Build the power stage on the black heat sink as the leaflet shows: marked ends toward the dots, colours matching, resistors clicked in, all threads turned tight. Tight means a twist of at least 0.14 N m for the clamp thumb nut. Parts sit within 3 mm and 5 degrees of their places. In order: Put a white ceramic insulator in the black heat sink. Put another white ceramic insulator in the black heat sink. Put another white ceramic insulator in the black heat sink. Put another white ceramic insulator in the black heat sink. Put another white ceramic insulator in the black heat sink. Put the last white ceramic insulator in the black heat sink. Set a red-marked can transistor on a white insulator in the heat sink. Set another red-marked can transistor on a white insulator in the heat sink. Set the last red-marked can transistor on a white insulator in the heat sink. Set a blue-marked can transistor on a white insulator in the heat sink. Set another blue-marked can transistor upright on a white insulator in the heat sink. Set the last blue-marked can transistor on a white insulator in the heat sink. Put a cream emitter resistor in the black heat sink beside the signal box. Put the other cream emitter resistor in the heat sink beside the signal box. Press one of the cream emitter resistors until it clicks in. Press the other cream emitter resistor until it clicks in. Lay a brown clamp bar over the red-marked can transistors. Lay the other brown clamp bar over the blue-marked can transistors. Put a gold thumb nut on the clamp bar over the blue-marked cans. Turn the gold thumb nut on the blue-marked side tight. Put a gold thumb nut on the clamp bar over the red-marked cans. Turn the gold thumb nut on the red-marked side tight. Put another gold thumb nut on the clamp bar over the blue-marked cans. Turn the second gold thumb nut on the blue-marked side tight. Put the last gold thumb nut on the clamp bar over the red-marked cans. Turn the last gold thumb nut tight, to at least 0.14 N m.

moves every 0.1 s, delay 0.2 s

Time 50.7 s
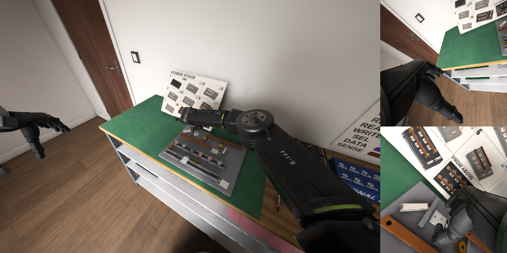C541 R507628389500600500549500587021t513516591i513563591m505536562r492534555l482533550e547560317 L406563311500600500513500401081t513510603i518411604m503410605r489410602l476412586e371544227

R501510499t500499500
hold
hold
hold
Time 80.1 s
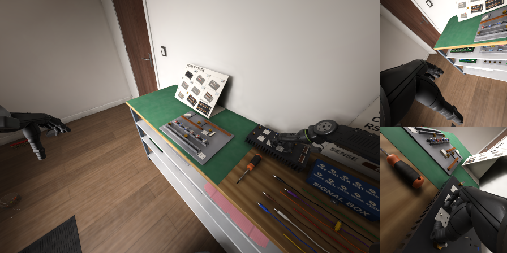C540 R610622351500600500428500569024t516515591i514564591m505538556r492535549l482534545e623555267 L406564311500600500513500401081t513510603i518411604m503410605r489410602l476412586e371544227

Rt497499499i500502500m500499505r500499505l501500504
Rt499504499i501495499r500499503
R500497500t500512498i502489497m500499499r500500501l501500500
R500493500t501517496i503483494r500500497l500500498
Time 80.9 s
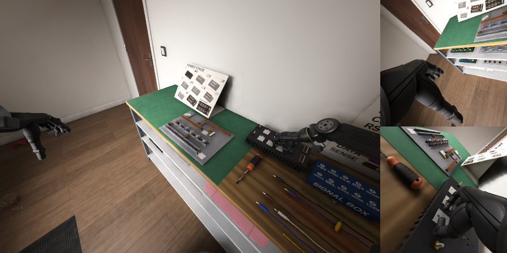C541 R610619351500600500428500569017t514519589i514560590m505537562r492534554l482533549e624554266 L406564311500600499513499401081t513510603i518411604m503410605r489410602l476412586e370544227

R468472498500487500500t500498500
R458481497500482500500e496492511 Le500500500
R452491497500479500500
R449496497500477500500
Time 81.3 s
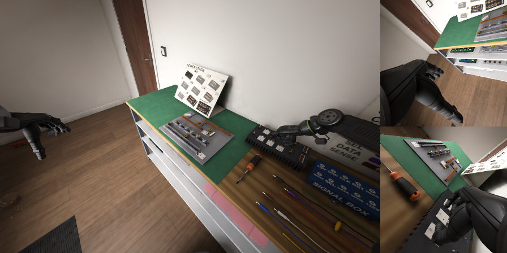C540 R601610351500600500420500559023t513515591i513564591m505537562r492534555l482533550e624553266 L406564311500600500513500401081t513510603i518411604m503410605r489410602l476412586e370544227

R448499496500477500500
R448499496500477501500
R448499496500477501500
R448499497499477500500
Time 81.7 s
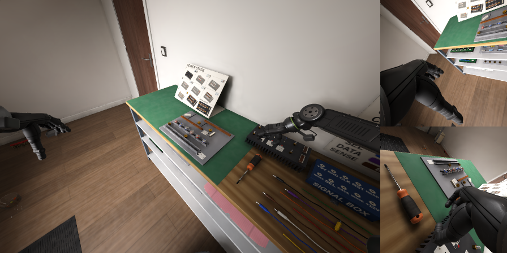C541 R584609350501600501407500536024t514514590i513564591m505537562r492534555l482533550e621551273 L406564311500600500513500401081t513510603i518411604m503410605r489410602l476412586e370544227

R448499497500477500500e482493530
R448500497500477500500
R448499496500477501500
R448499497500477501500
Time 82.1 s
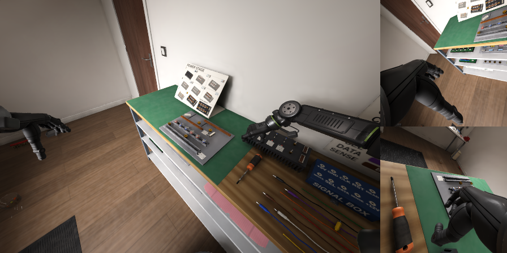C541 R566609349501600500400501509024t514514590i513564591m505537562r492534555l482533550e615549282 L406564311500600500513500401081t513510603i518411604m503410605r489410602l476412586e370544227

R448499497500477500500
R448499497500477500500e469498534
R448499496500477500500e467496532
R448499496500477501500e464497532
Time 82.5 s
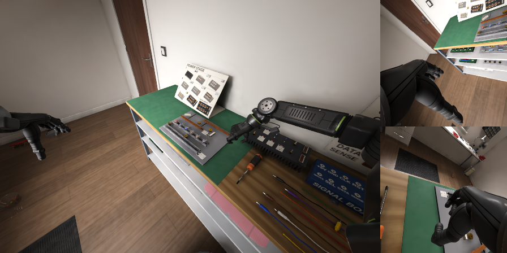C541 R549609349501600500402501482024t514514590i513564591m505537562r492534555l482533550e607549293 L406564311500600500513500401081t513510603i518411604m503410605r489410602l476412586e370544227

R449499497500477501500
R449500496500477500500
R449503497500478500500
R449509497500478500500e452508527
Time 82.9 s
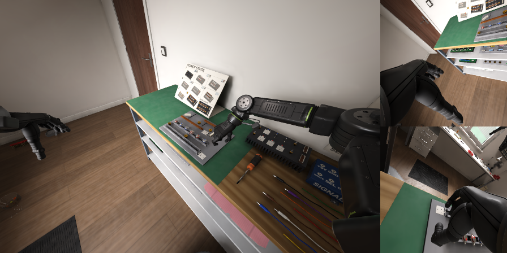C541 R531609348500600500410500456024t514514590i513564591m505537562r492534555l482533550e595548304 L406564311500600500513500401081t513510603i518411604m503410605r489410602l476412586e371544227

R456520497500481501500e455513523
R469535497500486501500e464518515
R483540498501492500500
R493536498
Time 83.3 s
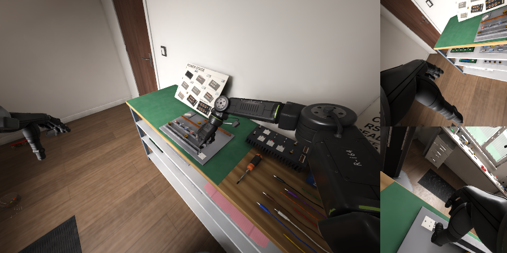C541 R516615347500600500422500437024t514514590i513564591m505537562r492534555l482533550e580552312 L406564311500600500513500401081t513510603i518411604m503410605r489410602l476412586e371544227

R499525499501499500500
R501515499
R501509499
hold
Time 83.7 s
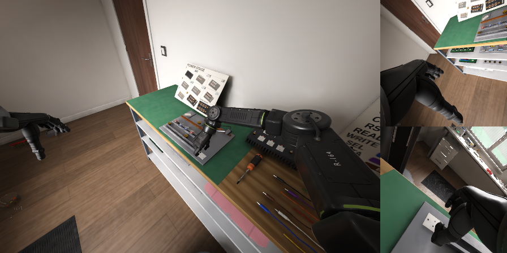C541 R514625347500600500424500435024t514514590i513564591m505537562r492534555l482533550e576557313 L406563311500600500513500401081t513510603i518411604m503410605r489410602l476412586e371544227

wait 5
R502500499
hold
hold
hold
